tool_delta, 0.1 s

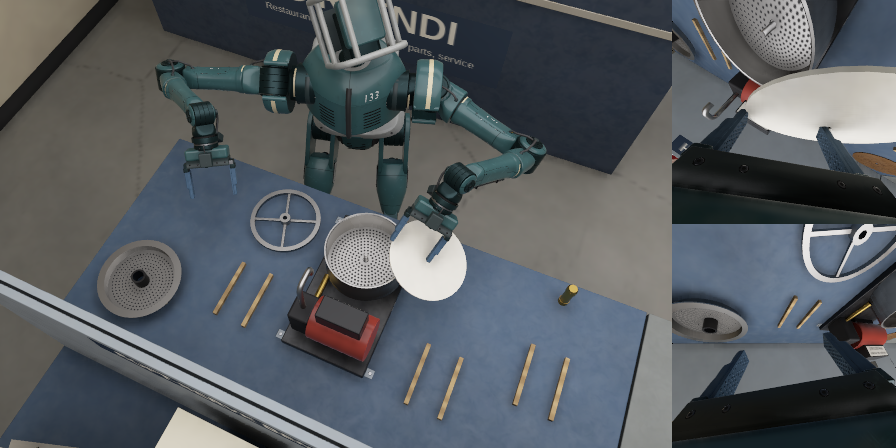R -385 1303 823, 6 74 -67, 100 1 9, 104. L 138 1297 644, -53 67 -53, 85 35 -40, 96. Base. Camera 1509, -4 88 48, 100 4 0

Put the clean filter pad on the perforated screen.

R500500500 L492453490516504499484 B500500500
